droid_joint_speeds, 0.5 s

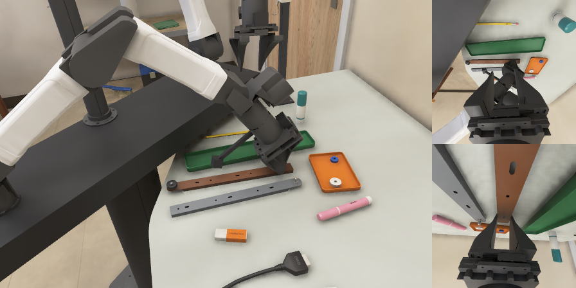R joints 56 56 73 16 95 7, 385 172 14, 39 43 -81, -74 67 0, 26. L joints 8 -21 122 64 76 -29, 255 250 210, 19 -28 -94, 64 77 -9, 44. Camera 688 -361 544, -54 59 -60, 77 63 -8

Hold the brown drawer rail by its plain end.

[0.00, -0.12, 0.00, 0.15, 0.00, 0.01, 0.79, 0.42, -0.12, 0.27, -0.31, -0.06, 0.00, 0.41]
